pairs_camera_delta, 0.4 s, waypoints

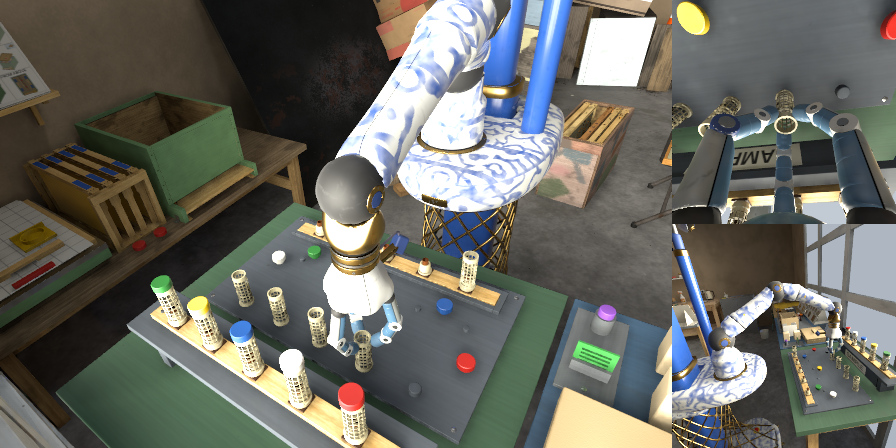R 38 161 610, 9 79 61, 29 56 -77, 20, tips 0 -16 147, 17 10 147, -17 10 147. Base. Camera 566, -9 -79 -60

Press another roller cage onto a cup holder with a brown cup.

position x=+13 y=-32 z=+4 grip=-17 thumb thumb_x=+0 thumb_y=+17 thumb_z=-9 index index_x=-21 index_y=-12 index_z=-13 middle middle_x=+21 middle_y=-12 middle_z=-13 | base forward=+0 left=+0 turn_left=+0.0
